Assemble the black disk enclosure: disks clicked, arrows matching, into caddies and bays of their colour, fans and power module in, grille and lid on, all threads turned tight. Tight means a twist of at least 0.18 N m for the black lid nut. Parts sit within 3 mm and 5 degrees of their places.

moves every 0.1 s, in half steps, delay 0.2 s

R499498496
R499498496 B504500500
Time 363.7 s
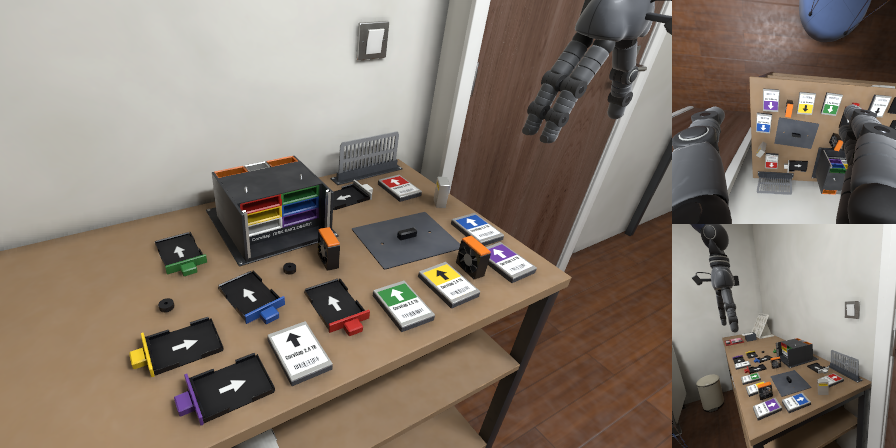C534 R595558409500600500414500449152t500408677i515590678m485590678e689431368

B514500500
B524499500
B526499500
B519500500
hold
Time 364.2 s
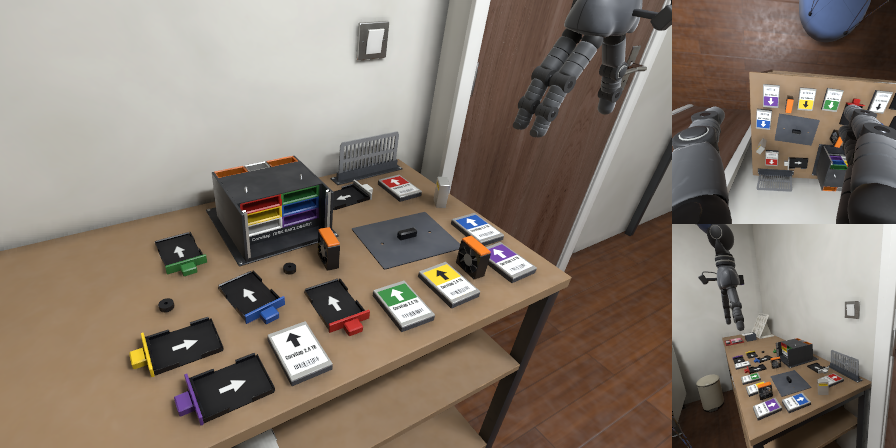C534 R590558418500600499414500449152t500408677i515590678m485590678e685431375

hold
hold
hold
R494502507
hold
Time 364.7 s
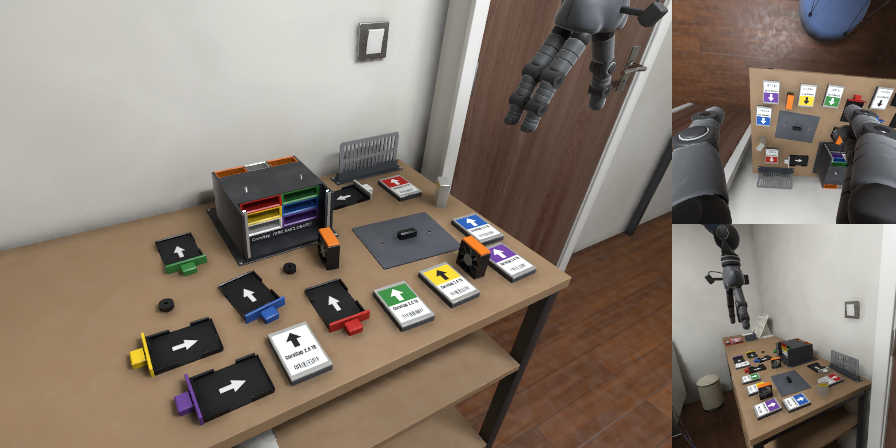C534 R590557417500600500414500449152t500408677i515590678m485590678e685431376

hold
hold
hold
hold
hold
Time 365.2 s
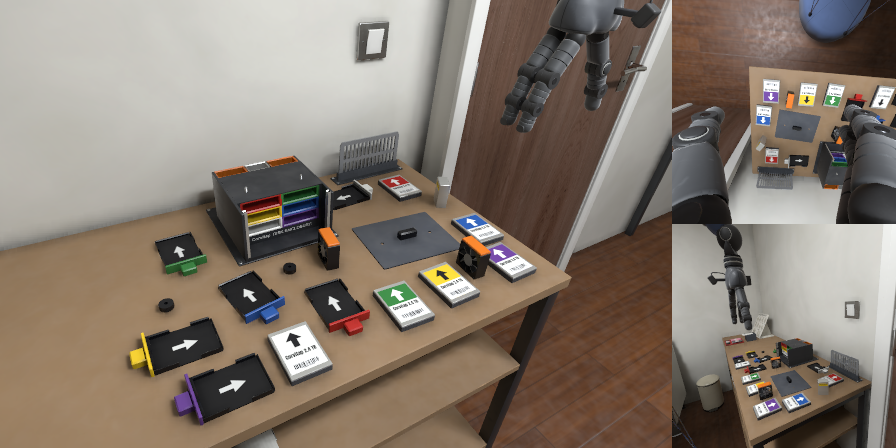C534 R590558417500600499414500449152t500408677i515590678m485590678e684431376

hold
R501496498
R502496499
R504494499
R506494502502502501500
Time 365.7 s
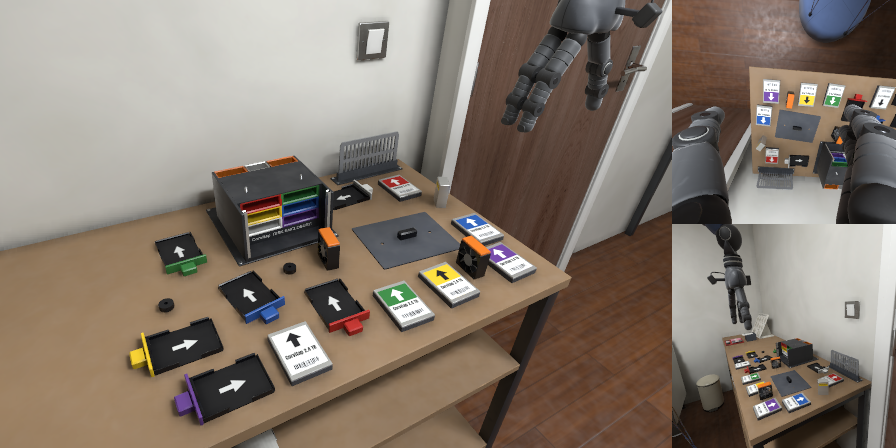C534 R590558418500600499414500449152t500408677i515590678m485590678e685431376

R506494502
R508494502501504502500
R509492505
R513490506501504502500e517504492
R513490506e515502490
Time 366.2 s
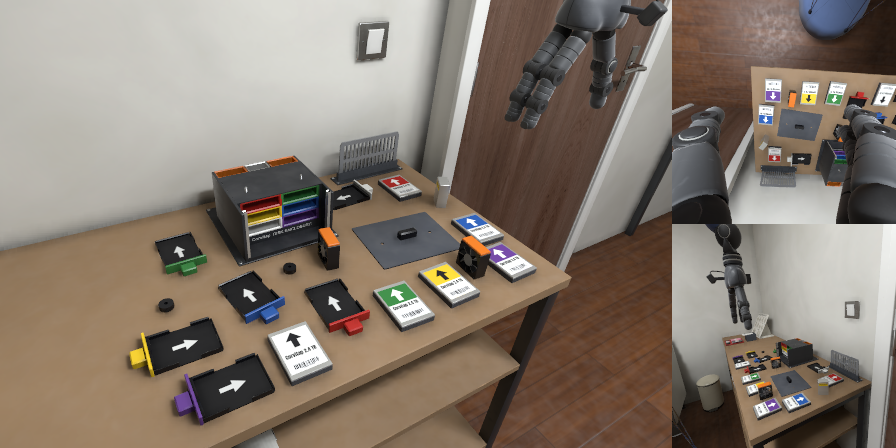C534 R592557419498600500413499451152t500408677i515590678m485590678e688432375

R515490506501504502500e519506491
R517490507501504502500e523508492
R518490509501504502500e525508490
R520490510501506502500e525510490
R522488510503506503500e528510489
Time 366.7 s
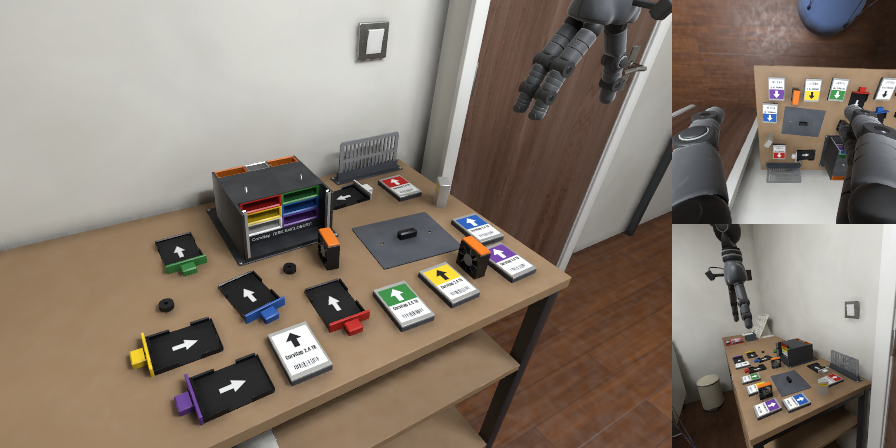C534 R597555422496600501411497455152t500408677i515590678m485590678e692432372

R522488510503506503500e528510487
R525490509503506503500e530512487
R524490511501506504500e531514485
R526490511501506504500e533514486
R528490512503506505500e533516484
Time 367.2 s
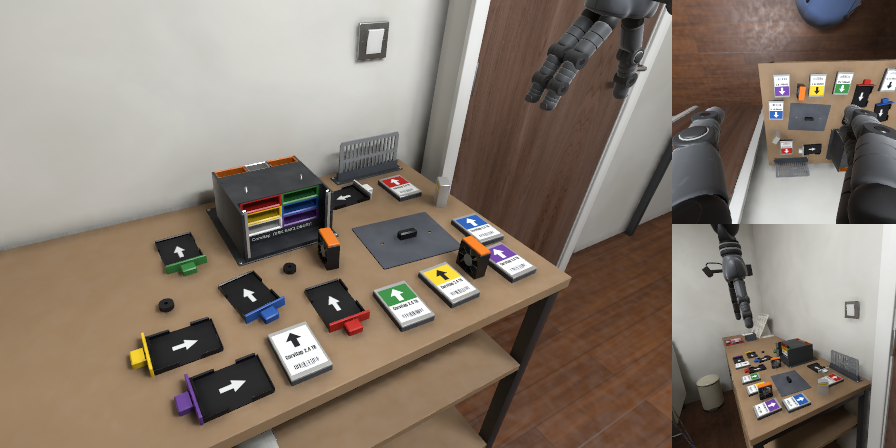C534 R603553425493600503409495459152t500408677i515590678m485590678e700434368

R530490510503508505500e535518485
R530490510503508505500e535520485
R530492510503508505500e535520485
R530492512503506505500e535522485
R532492513500506506500e538526483
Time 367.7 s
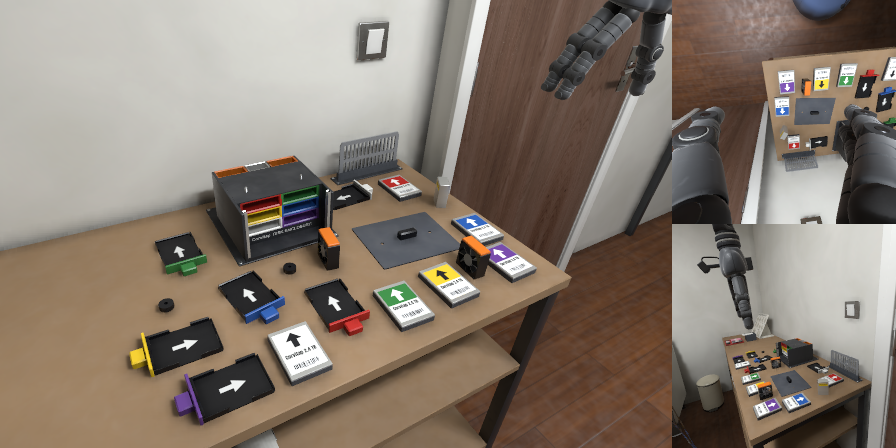C534 R611551429488599505407491465152t500408677i515590678m485590678e709438363

R532494511500508506500e538526483
R532496511502508507500e538528483
R533498509502508507500e538530483
R533498509500508506500e538532483
R533498509500508506500e537534485
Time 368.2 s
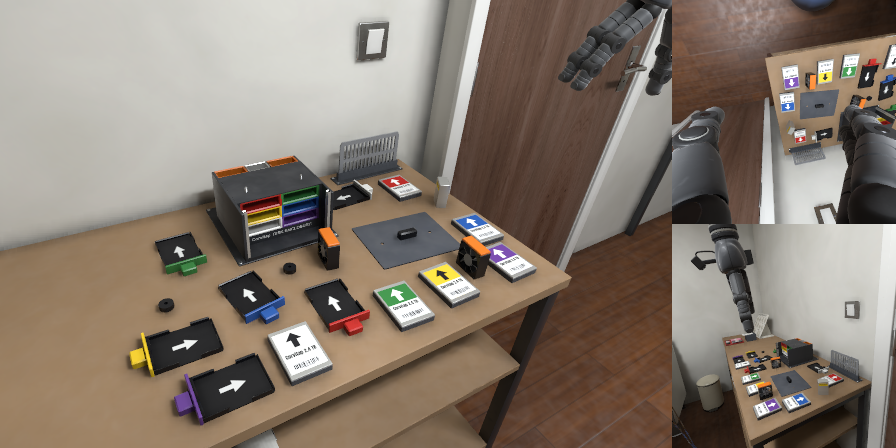C534 R620551433481598507405484472152t500408677i515590678m485590678e719445357

R530500510502506507500e537536485
R531504508502506507500e537538485
R531506508500508508500e537540485
R529506508500508508500
R527508507500506508500
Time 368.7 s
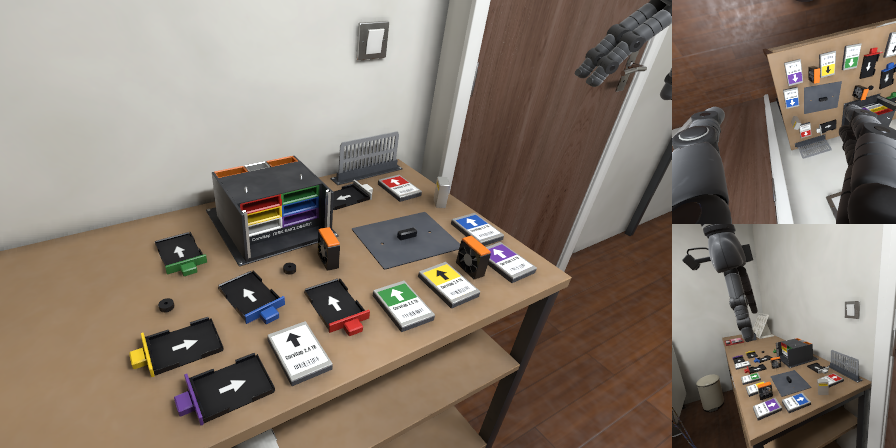C534 R629552436474596509405477478152t500408677i515590678m485590678e729453353

R523510506500506508500
R523512506500506508500
R521512508500506508500
R519514507500504508500
R517518507499504510500e528554495
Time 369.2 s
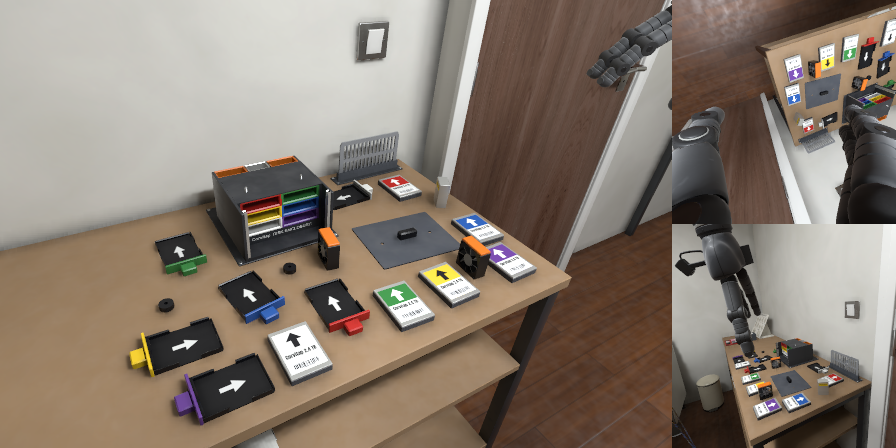C534 R634556439468594510406470483152t500408677i515590678m485590678e737465349

R515520506499504510500e528558497
R511522505498504508500e525556500
R507522504498504508500e520554501
R505526505498504508500e520556503
R503528505498504508500e517556505
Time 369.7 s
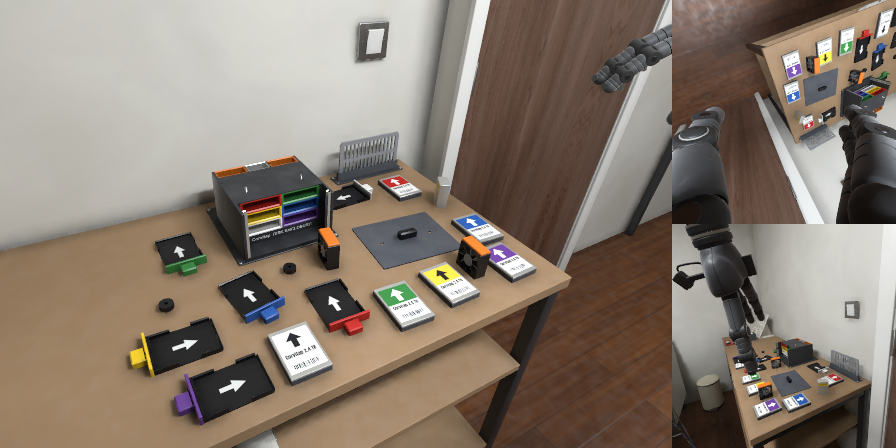C534 R638562441459591510409460487152t500408677i515590678m485590678e744478348

R501532502496502507500e514556508
R498534501496502507500e512556507
R495534503496502507500e510554509
R491536502496502507500e507554512
R487538501494500507500e504554518
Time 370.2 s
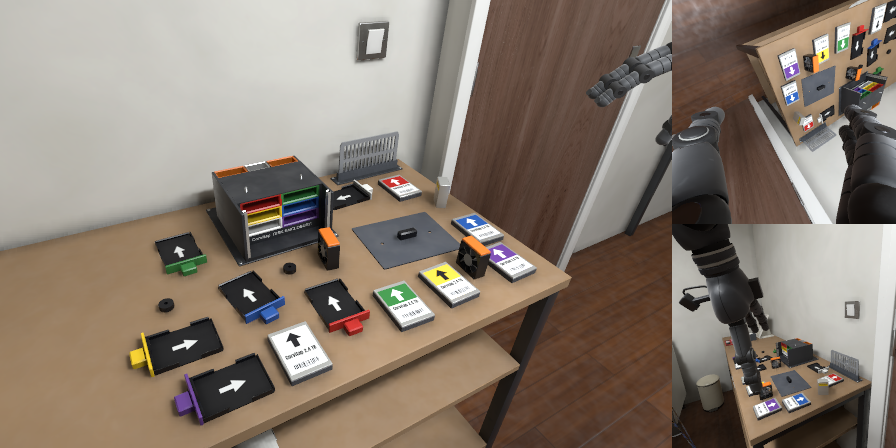C534 R637572443453588507412453490152t500408677i515590678m485590678e747493350

R484540500494500507500e502550517
R482542497495500505500e499552518
R478540498495500505500e497546520
R474538497495498505500e494546523
R472538497495498503500e491544525
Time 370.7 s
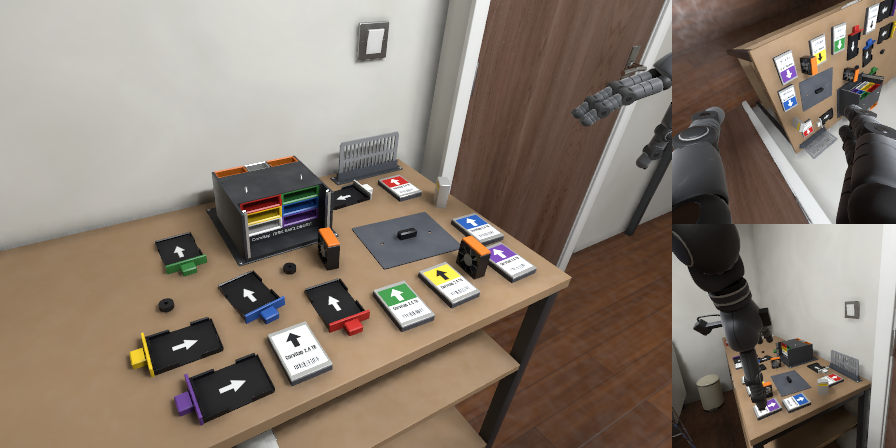C534 R633582443448586503415449493152t500408677i515590678m485590678e747506355

R469536498495498503500e491544527
R466538497495496503500e488544530
R463532498497496503500e484536529
R462534496496496501500e481534532
R460530495496494501500e479532534
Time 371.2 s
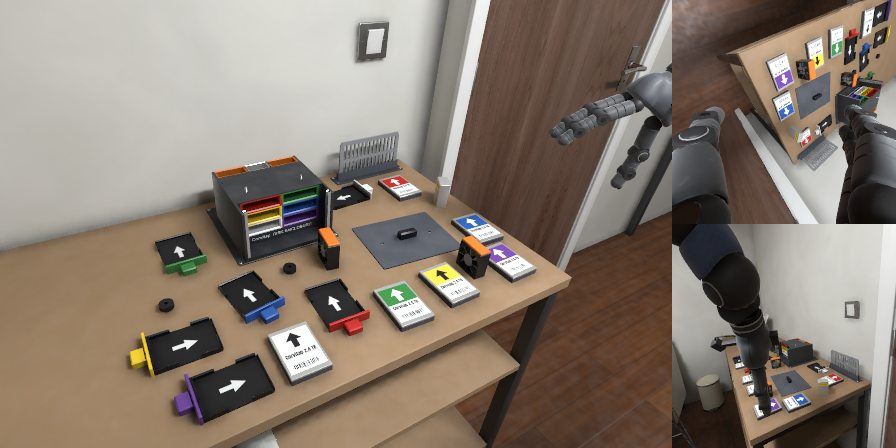C534 R624594443445584497417445493152t500408677i515590678m485590678e744518362

R458530495496494501500
R457526497498494501500
R457524497498494499500
R458524495498494499500
R455522496498494499500
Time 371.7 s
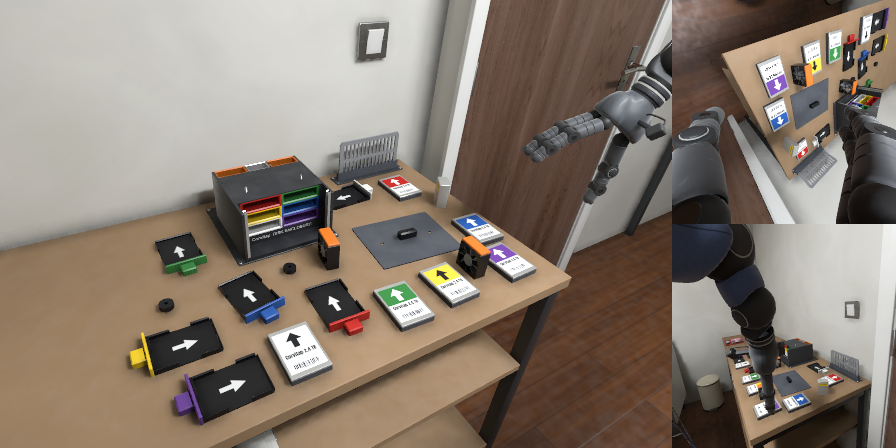C534 R614601443445583491417445490152t500408677i515590678m485590678e738526372

R455520496499492498500e471512540
R455518496499492498500
R451516497499492496500e465486545
R447518496499490496500e459490551
R447516496500490494500e456492550
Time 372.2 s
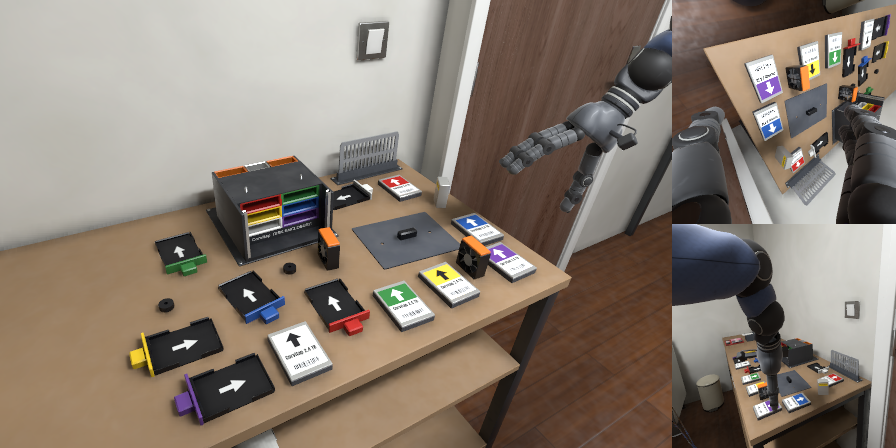C534 R604606442447584487417445486152t500408677i515590678m485590678e731531380

R443514497500488494500e451490553
R452512500500490494500e457488546
R468510498502492494500e468492535
R469504498503492495500e468492533
R469502498502492494500e465490530
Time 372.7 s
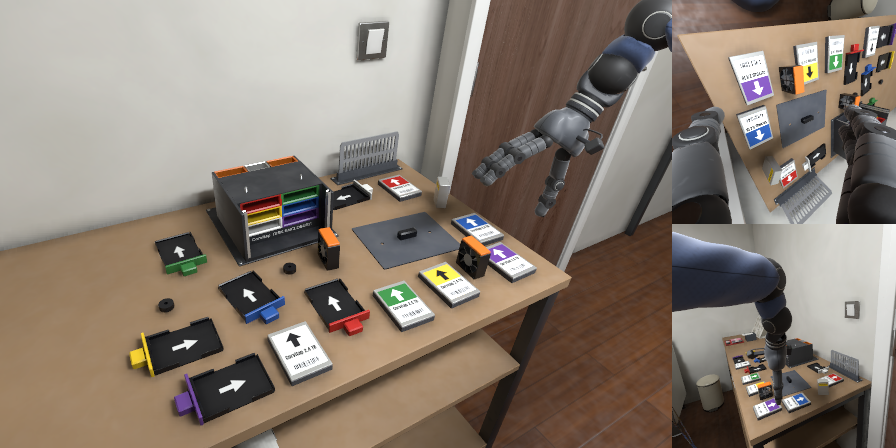C534 R592611442453586482416450479152t500408677i515590678m485590678e721528391

R469502500502494492500e463486529
R473504501502494492500e466486532
R475500502504494493500e469482525
R479500503504492493500e468480527
R481496503505494491500e468480527
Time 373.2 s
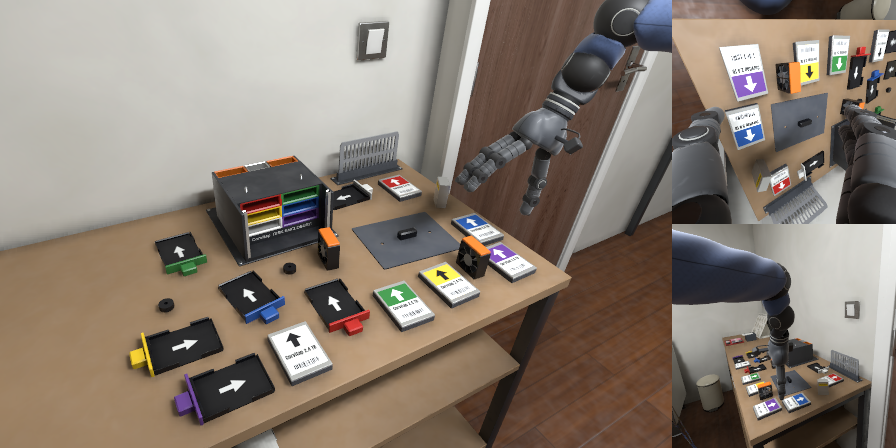C534 R586612443459589481415455473152t500408677i515590678m485590678e712524399

R482496504505494491500e469476525
R486498505505494491500e472476521
R488494507505494491500e470470521
R490494506505496491500e468472518
R492492506505496491500e471470517
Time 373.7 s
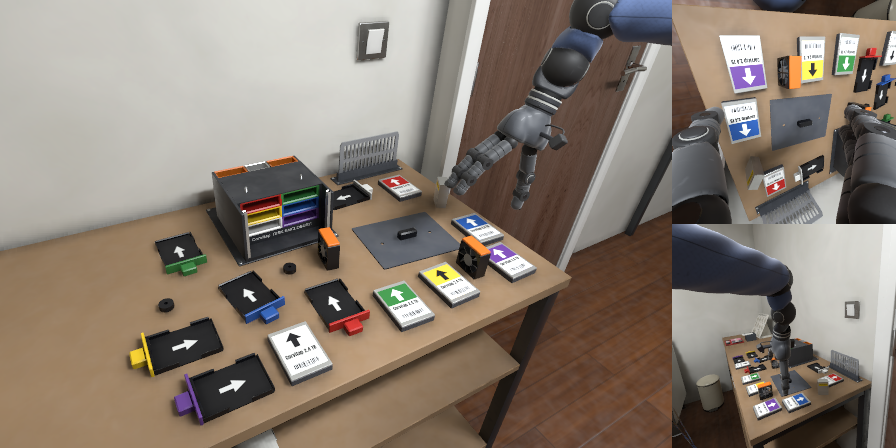C534 R582612446468593482413463466152t500408677i515590678m485590678e704517405

R494492507505496491500e473474516
R495490509505496491500e471472515
R495490509505496491500e471474515
R497490510506496491500e474472512
R499488510506496491500e477472510
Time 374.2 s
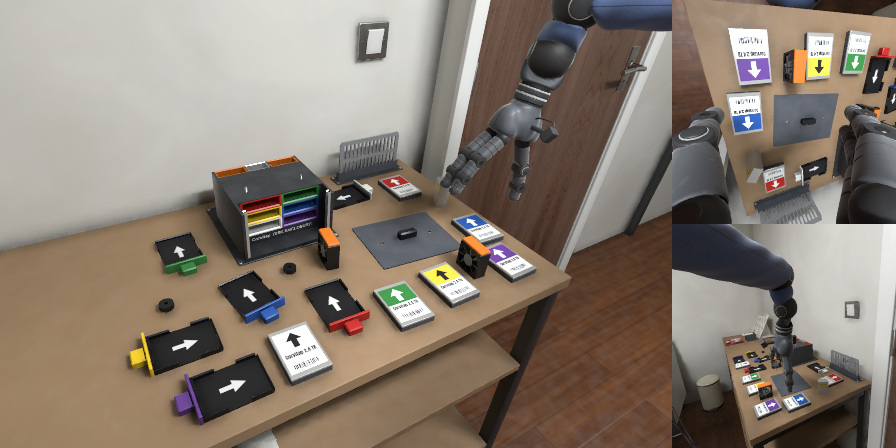C534 R581611448475596484412471462152t500408677i515590678m485590678e697509409

R501488511506496491500e475472510
R503486511505498491500e477472508
R504486509505498491500e480472507
R506486510506498491500e482476506
R506486510506498491500e484474504
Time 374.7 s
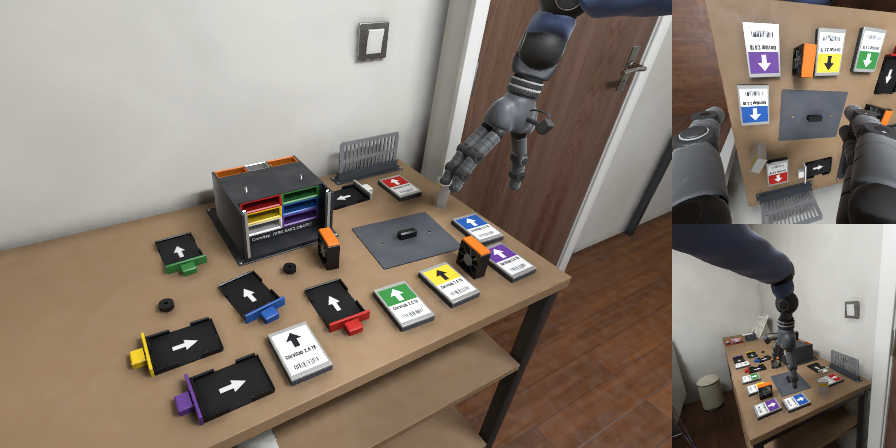C534 R582609452483598488411479459152t500408677i515590678m485590678e691501411

R506486510504498493500e480474505
R505484512504498493500e482474504
R506484510504500493500e482476504
R506484510506500493500e485478502
R506484510506498493500e485478502
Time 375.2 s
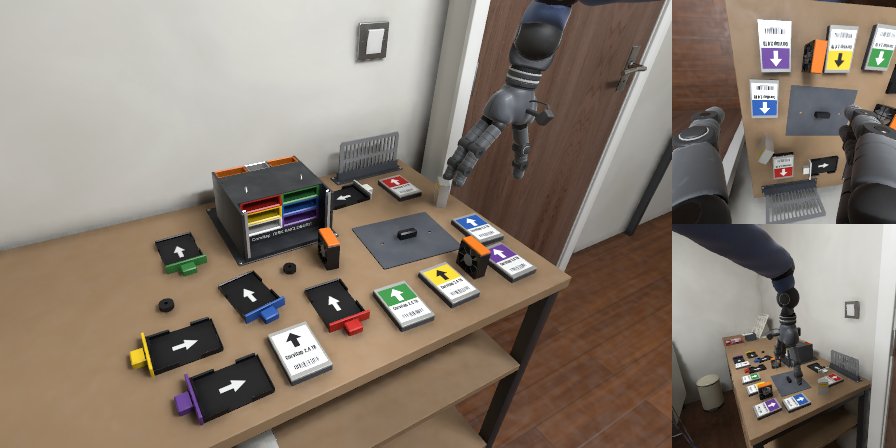C534 R584606455489599492411487456152t500408677i515590678m485590678e687494411

R508486508504498493500e489482501
R506486508503500495500e489484501
R507488506503500495500e489486501
R507486506503500495500e487482501
R507488506503500495500e489486501
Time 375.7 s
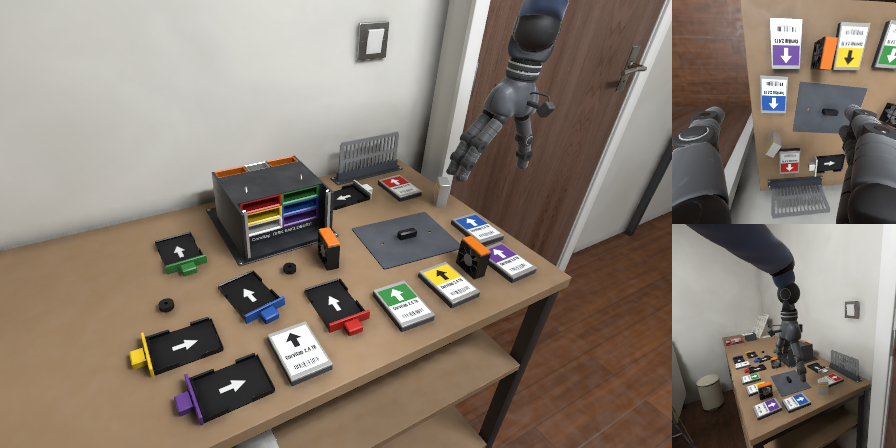C534 R586603459494600496411493455152t500408677i515590678m485590678e684488411

R505490505503500497500e494492500
R505490503503500497500e494492500
R505490503e494492500
R504490501503500497500
R502492501
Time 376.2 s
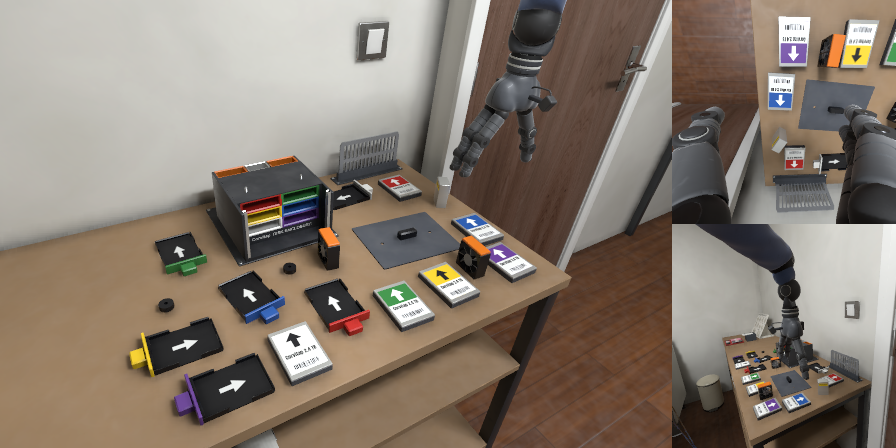C534 R588601461497600498411497455152t500408677i515590678m485590678e682484411

R500492500
hold
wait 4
R499494496
hold
R499494496
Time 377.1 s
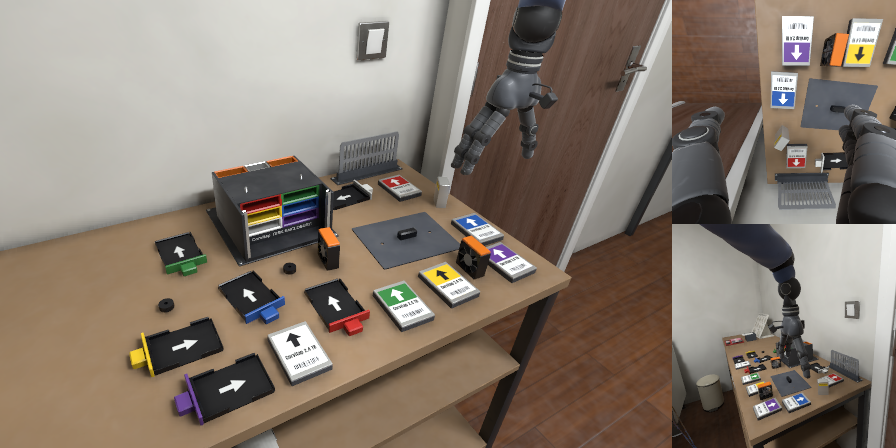C534 R588600461498600499411498455152t500408677i515590678m485590678e682484411

hold
hold
hold
R499482496t500507500i500493500m500493500
R497468495t500512500i500488500m500488500
R486460492t500511500i500489500m500489500e488482499
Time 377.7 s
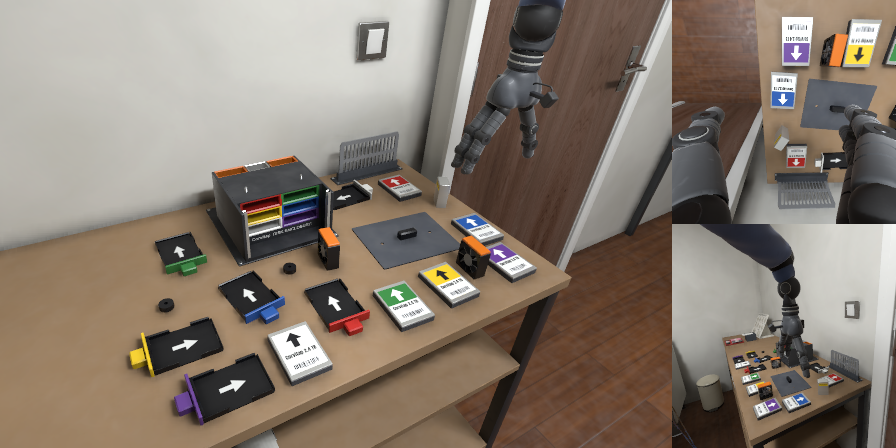C534 R589599461498600499411498455152t500410677i515588678m485588678e682483411

R470466488t500509499i500490499m500490499
R447486480501502498500t500507499i500489499m500489499
R427508472t500506500i500489500m500489500
R412524466501502498500t500506500i500488500m500488500e430502529
R406528463500504500500t500507500i500488500m500488500e424502527
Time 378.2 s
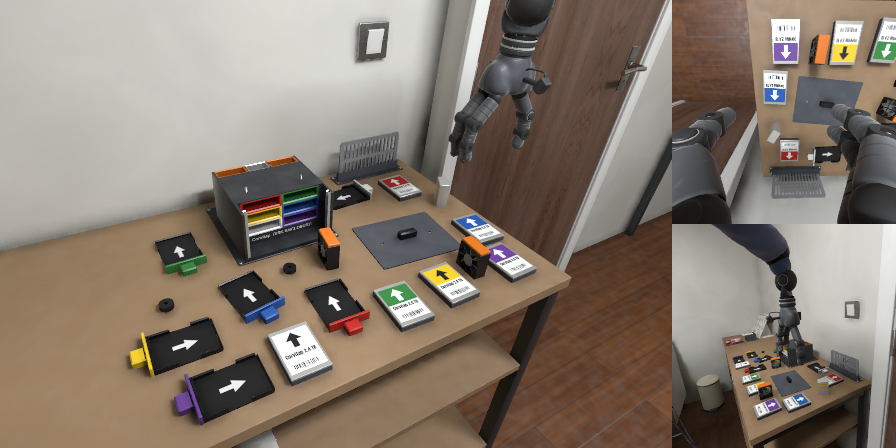C534 R578594457499600499410499456121t500426676i515569678m485569678e674479413

R405528462t500508500i500488500m500488500e422506527
R405530460t500508500i500488500m500488500e421512526
R405528462500502500500t500509500i500488500m500488500e419516526
R403528462500504500500t500509500i500488500m500488500e415516523
R403528462502504501500t500510500i500488500m500488500e414518520
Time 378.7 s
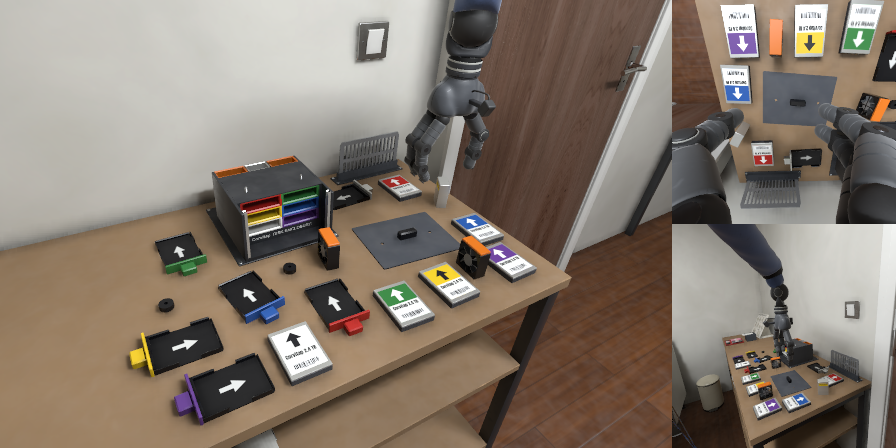C534 R551603447500600499409500459088t500439677i515549678m485549678e653480419

R405528462501504502500t500510500i500488500m500488500e415518517
R406528463t500510500i500490500m500489500e413520514
R406530463500502500500t500511500i500495500m500495500e412522512
R404528464500504500500t500512500i500496500m500496500e409524509
R404528464t500512500e407528506
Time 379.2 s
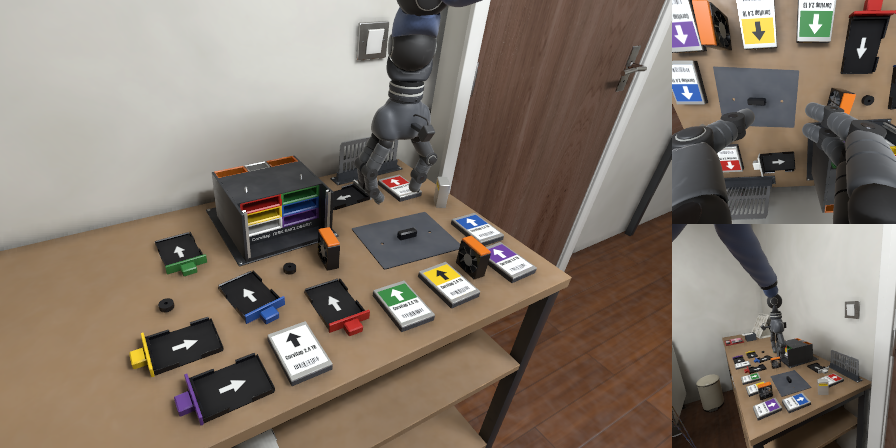C534 R526612438500600500408500461059t500454677i515535678m485535678e628483423

R406526463502502501500t500503499i500496499m500495499e410528503
R414526465502502501500t500513497i500488497m500488497e417530501
R433518474t500503500i500498500m500498500e436520498
R459512483499502502500t500512498i500494499m500494499
R482504491t500497502i500506502m500507502
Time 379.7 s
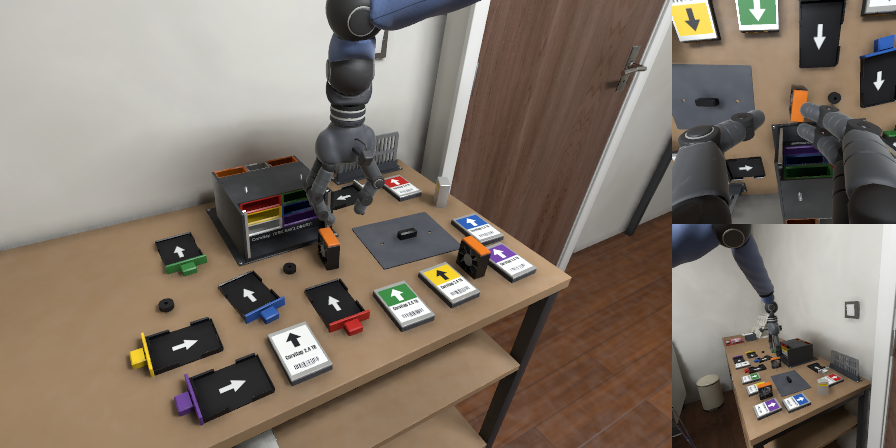C534 R505619431501600500407501464038t500467676i515528677m485528677e605489424

R495498495t500497501m500506501
Ri500506501
hold
R499500498t500504500i500495500m500496500
R499508496i500495500
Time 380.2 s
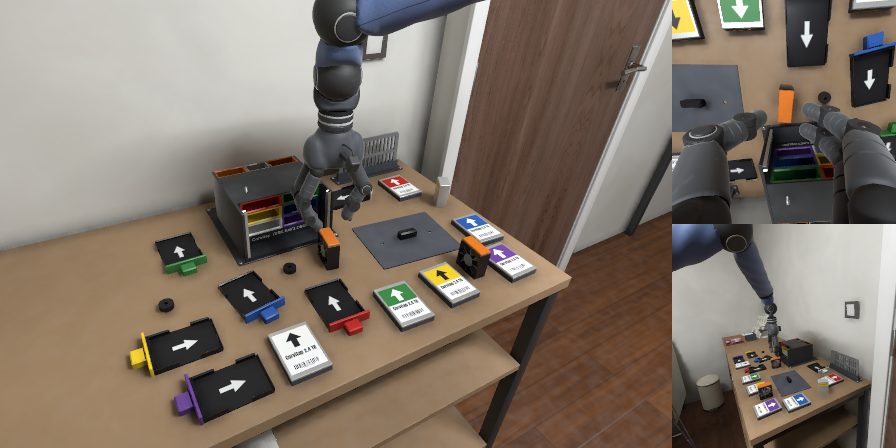C534 R503619430500600500407500464045t500466676i515533678m485533678e604489424

R499518496t500505500i500495500m500495500
R500534494t500505500i500495500m500495500
R500548494t500505500i500495500m500495500
R499542496t500505500i500495500m500495500
R499526498502502501500t500504500i500495500m500495500
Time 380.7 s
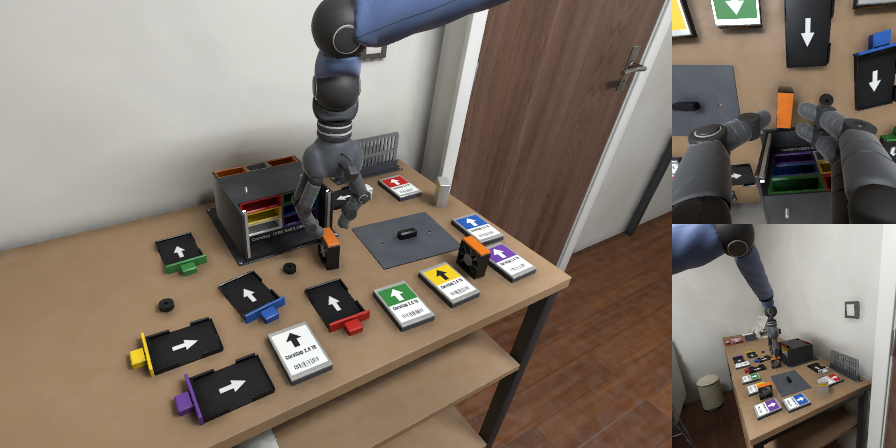C534 R503628429500600500407500464029t500474676i515525678m485525678e602494424

R499510496t500504500i500495500m500495500e494508500
Rt500504500i500495500m500495500
R499496498t500501500i500499500m500499500
Rt500513495i500490496m500491496
Rt500526488i500480492m500481492
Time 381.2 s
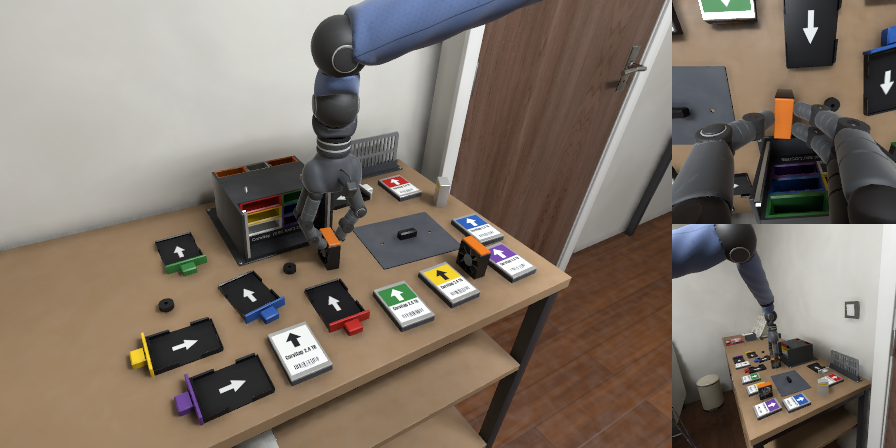C534 R503630429500600500406500465022t500477677i515521679m485521678e601496425

R501498498t500534482i500473488m500474488
hold
Rt500533483i500473488m500474489
R499494498
R497482497
R491464495
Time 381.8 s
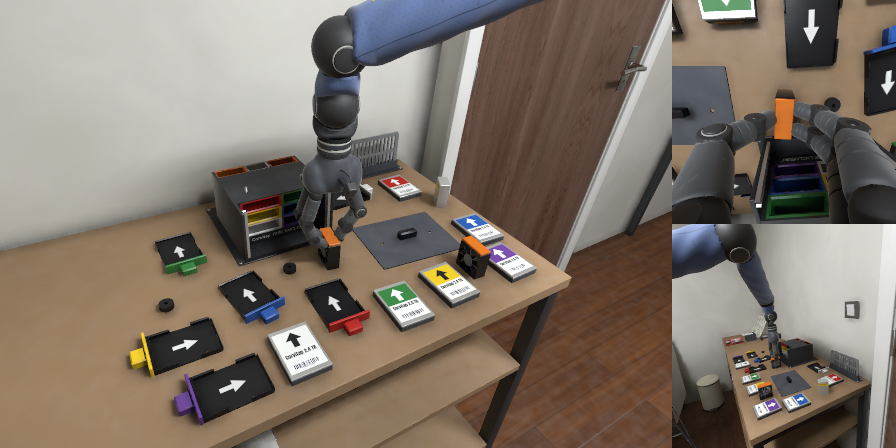C534 R503631429500600500406500465018t500479675i515520678m485520677e602496425

R472444488
R453430481
R440420478e449460480
R433414478e444456477
R431414478e443458474
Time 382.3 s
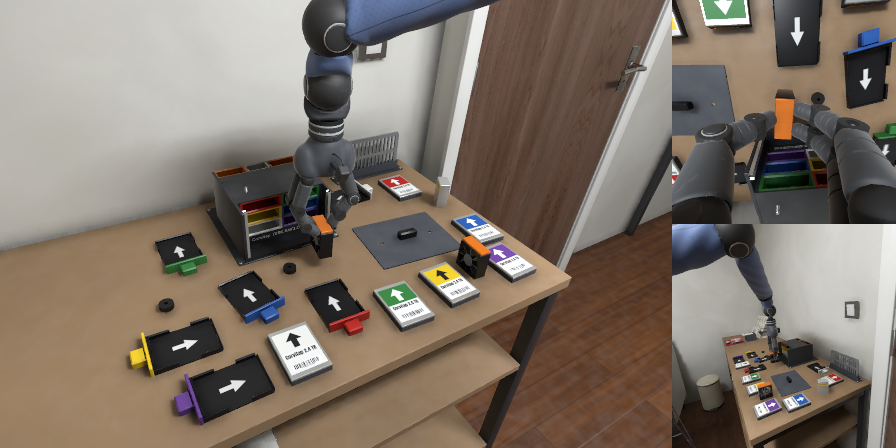C534 R494616427500600500406500465018t500479675i515520678m485520677e596489422

R431416478e441462472
R424424474e434470470
R417434472e424476467
R407452469e412488464
R401464469e405496460
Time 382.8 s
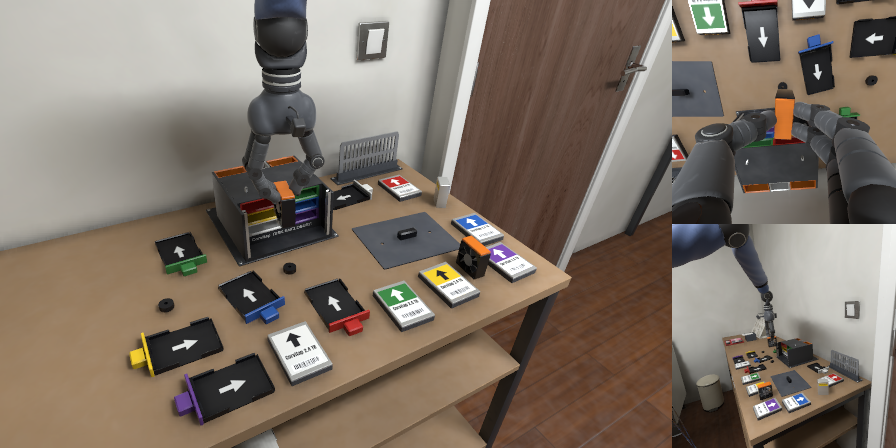C534 R475596421500600500406500465018t500479675i515520678m485520677e580478414

R397480466e398502454
R395492466e396490441
R396506464e392500438
R399516467e397522444
R405534468e402546449
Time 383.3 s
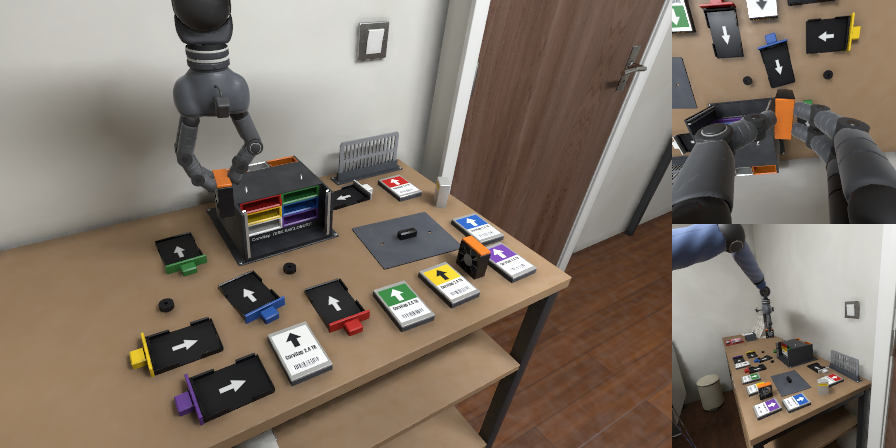C534 R448592413500600500406500465018t500479675i515520678m485520677e554475400

R412550472e408556450
R420564474
R426574476e420582458
R431582478e423594457
R433582478
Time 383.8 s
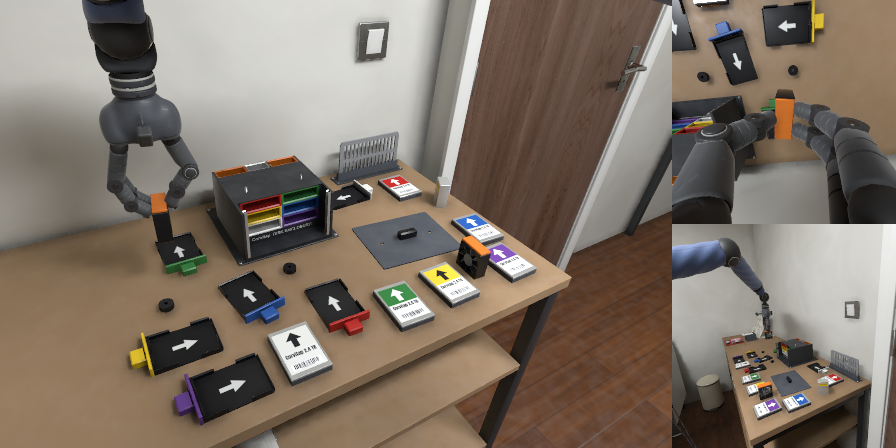C534 R425606406501600500406500465018t500479675i515520678m485520677e530490387

R439578480
R445572481
R462556486
R481540493
R496524499
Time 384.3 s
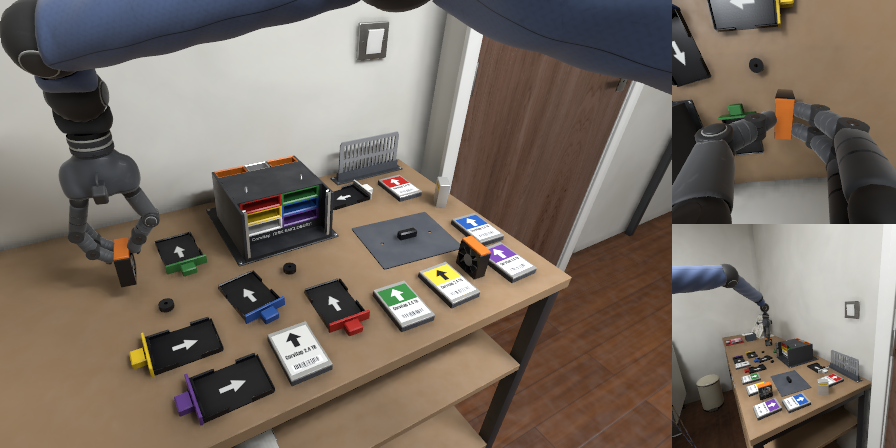C534 R410626401501600500406500465018t500479675i515520678m485520677e514509374

R502516501
hold
hold
hold
hold
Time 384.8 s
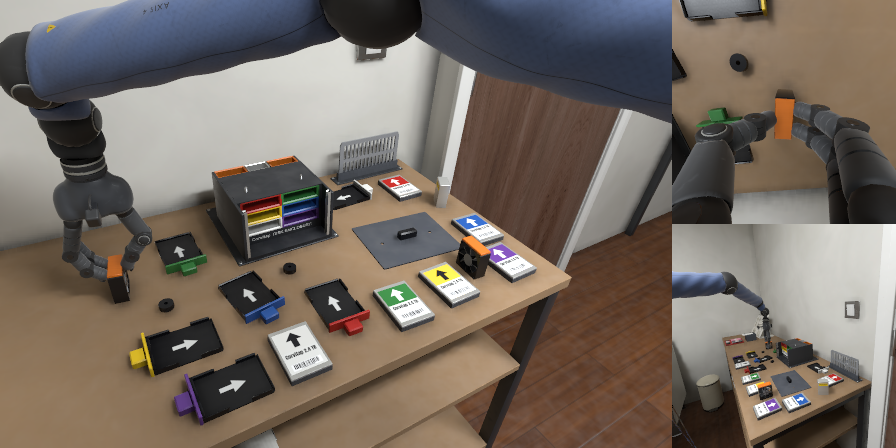C534 R409630401500600500406500465018t500479675i515520678m485520677e513513373

hold
hold
R506498500
hold
R504498499
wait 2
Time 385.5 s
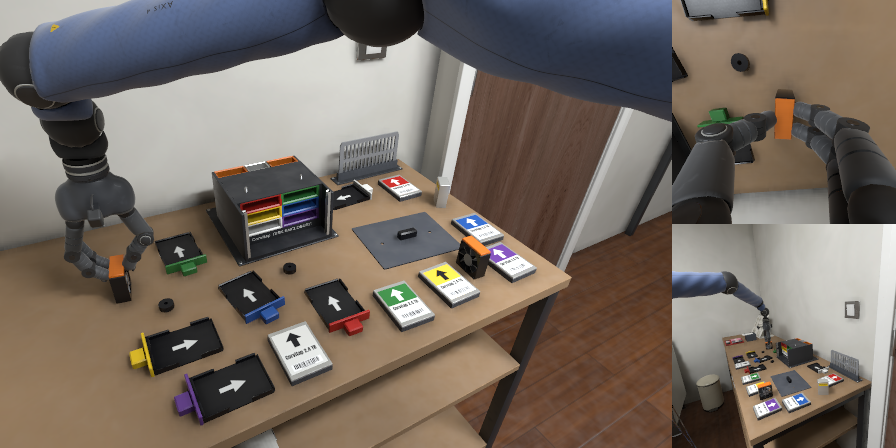C534 R409630401500600500406500465018t500479675i515520678m485520677e513513374

Rt500519492i500484494m500485494
R502496499t500502500i500498500m500498500
Rt500499500i500501500m500501500
R502494499t500498500i500503500m500503500
R502482499t500497499i500503499m500503499
R506466500t500493500i500508500m500507500
R520450503t500484500i500516500m500515500
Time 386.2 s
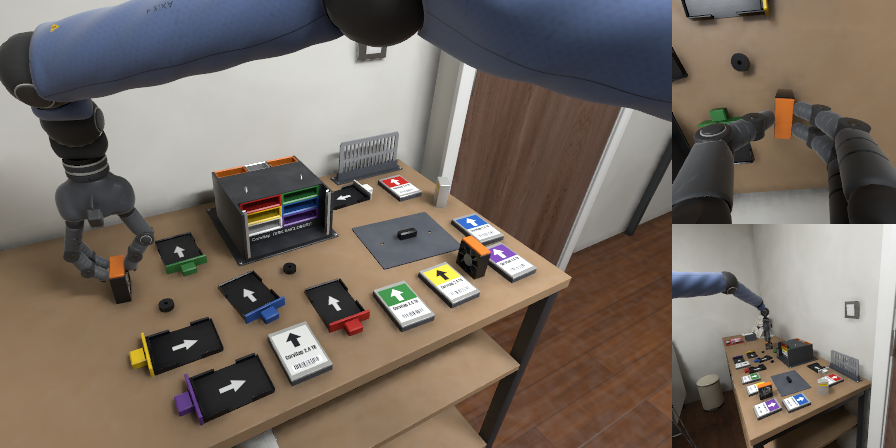C534 R409630402500600500406500465024t500476676i515522678m485523678e513512374

R539446508t500478501i500522501m500522501e534454534
R567452520500498500500t500474501i500526500m500526501e561448560
R590464526t500480500i500520500m500521500e579454575
R603470534498498499500e591458578
R603470532
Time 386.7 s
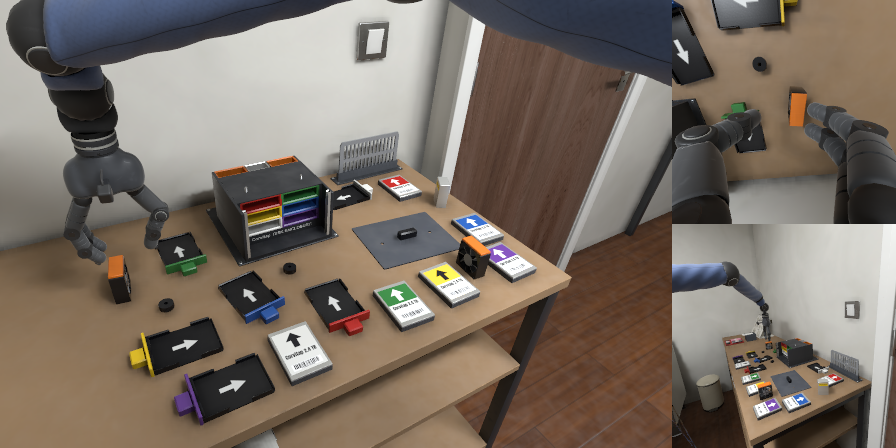C534 R419619405500600501407500464076t500450677i515548679m485548679e527499387

R603468532498498499500t500498500
R603468532i500501500
R604472530498498499500
R603474532e589474547
R603478532499498498500e587474540
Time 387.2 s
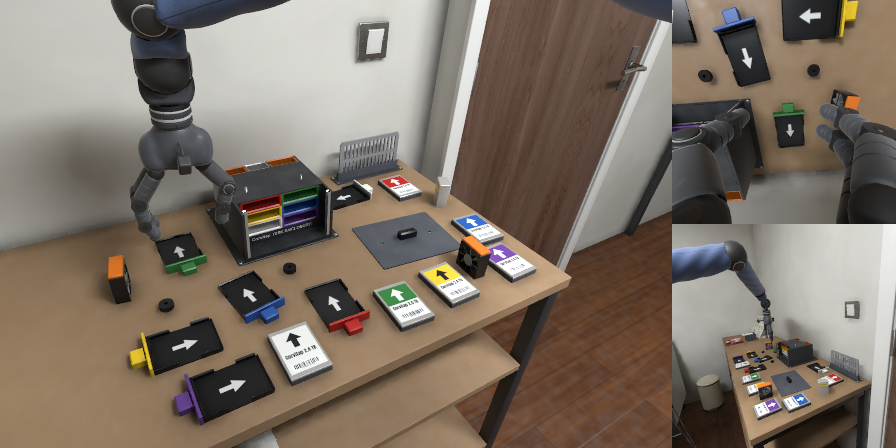C534 R446611414499600501407499463092t500442677i515556678m485557678e554488405

R601480531e588480536
R603486532499498498500e592486535
R605492532498498499500e593490533
R605494532e593494531
R603496532e592496527
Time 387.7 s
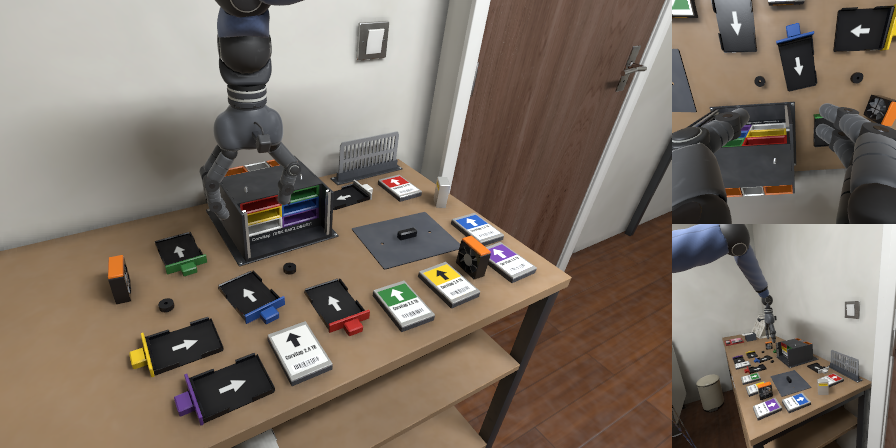C534 R474607423499600500408499461092t500442677i515556678m485557678e581482415

R603498532501498498500e589496522
R603498532e590498518
R603496532498498499500e593498515
R603496532498498499500e594500513
R605498532e592504510
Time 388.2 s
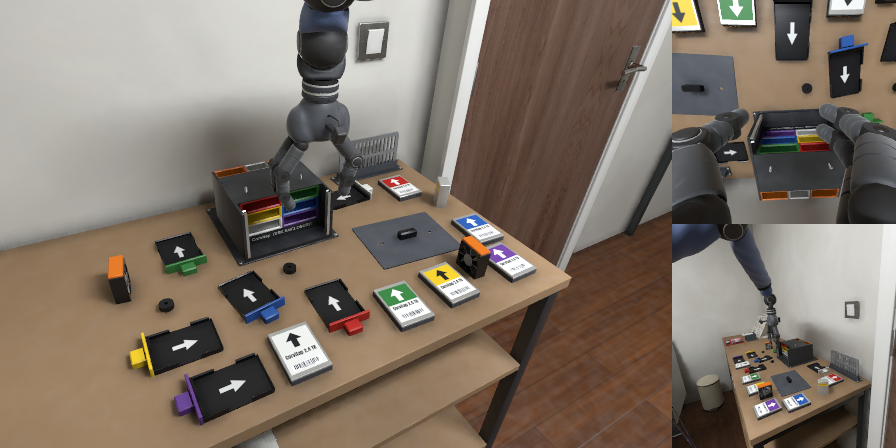C534 R504606433498600500409498460092t500442677i515556678m485557678e607479421

R603500532501498498500e592504506
R603504532e590508503
R603508532500498500500e589510501
R602518529e587514498
R601524531500498500500e583518497
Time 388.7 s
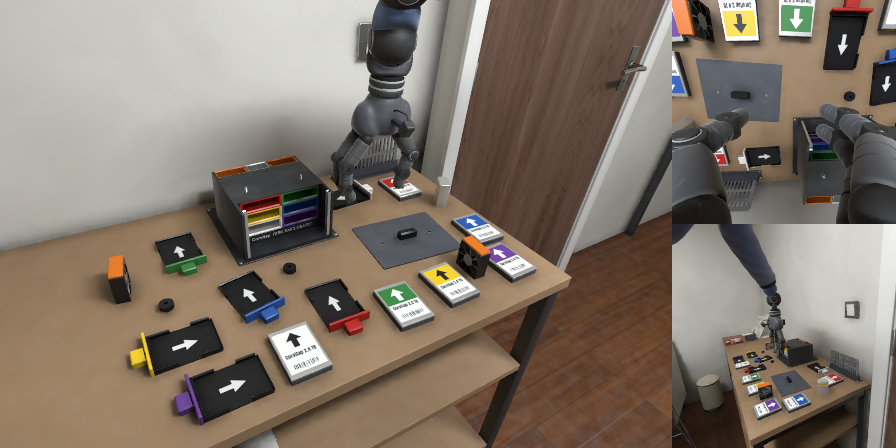C534 R532608442498600499409498458092t500442677i515556678m485557678e633480422

R598530530e587542500
R598534530e591558501
R598540530501498498500
R596538530
R594538529
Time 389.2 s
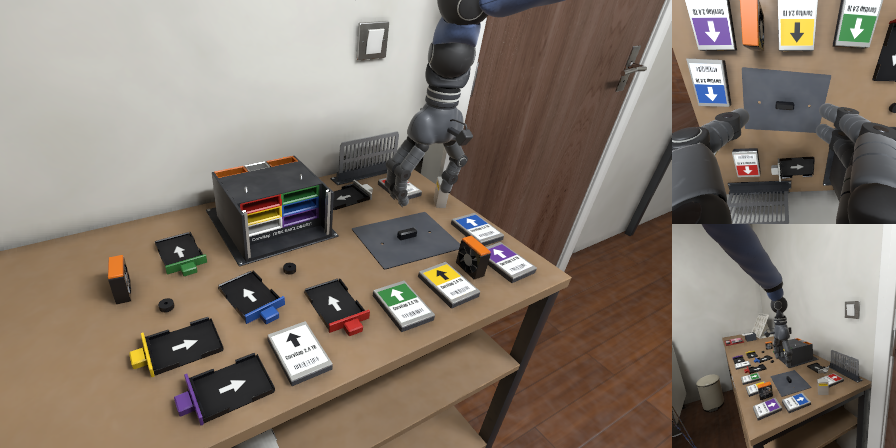C534 R556616449498600499410497457092t500442677i515556678m485557678e657489421

R594540527500498500500e576546487
R594540527e578558486
R588536526e566546485
R567526520
R542514513
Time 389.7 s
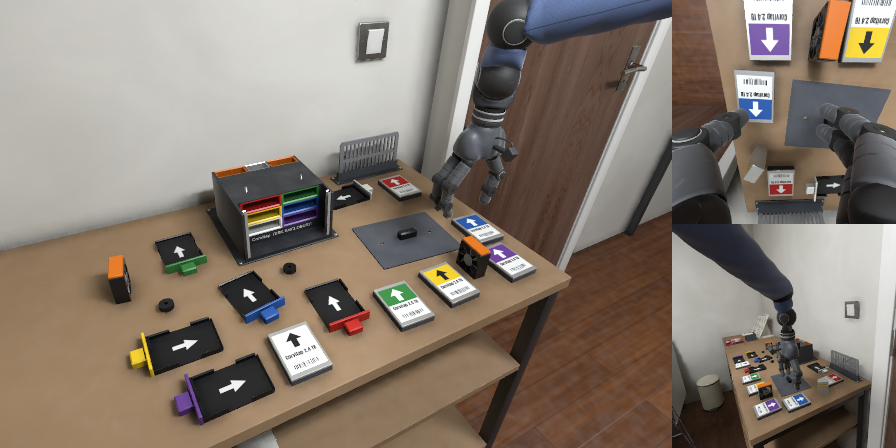C534 R581627458497600498411497455092t500442677i515556678m485557678e677500417

R517504505
R504498499
hold
hold
hold
